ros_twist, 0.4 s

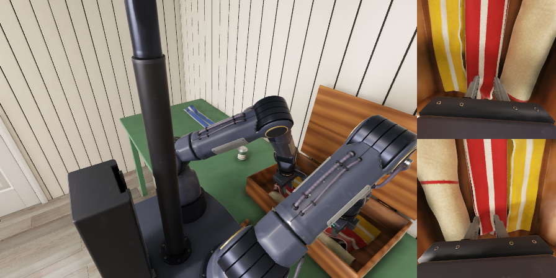R 537 -167 58, 25 1 -97, 97 2 25, 32. L 531 78 58, 25 0 -97, -97 -2 -25, 32. Base. Camera -133 -366 794, 43 72 -55, 86 -51 -1

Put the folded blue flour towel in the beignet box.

right_twist: {linear: {x: -0.002, y: -0.001, z: 0.070}, angular: {x: -0.01, y: 0.14, z: 0.00}}
right_gripper: {position: 0.032}
left_twist: {linear: {x: -0.001, y: 0.000, z: 0.070}, angular: {x: 0.00, y: 0.15, z: 0.00}}
left_gripper: {position: 0.032}
cmd_vel: {linear: {x: 0.000, y: 0.000}, angular: {z: 0.000}}
